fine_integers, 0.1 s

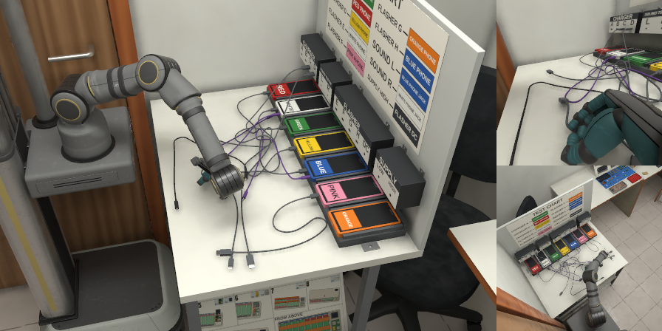R 364 -170 818, -54 48 -69, 71 71 -5, 6, tips 14 19 90, 18 42 103, 4 35 94. Base. Camera 253 -1234 1760, 16 74 -65, 97 -22 -1
36432,-16974,81848,-9266,-21646,-3259,620,1409,1943,9044,1761,4158,10300,400,3487,9386,0,0,0

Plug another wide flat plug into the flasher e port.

36465,-16616,81491,-8245,-21721,-3002,579,1417,1949,9044,1741,4129,10326,379,3468,9345,-4,0,0
